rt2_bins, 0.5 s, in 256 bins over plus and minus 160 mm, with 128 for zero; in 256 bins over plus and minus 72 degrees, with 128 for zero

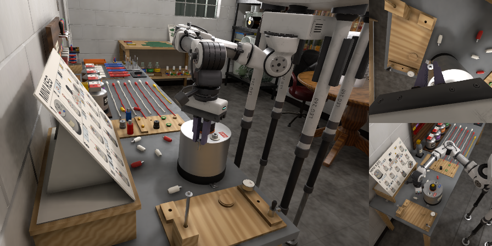R 704 115 198, 1 1 -100, 33 -94 0, 15. Base. Camera 1104 533 518, -57 -70 -43, -80 60 7

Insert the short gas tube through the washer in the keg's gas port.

0 76 112 150 128 128 163 232 128 128 128
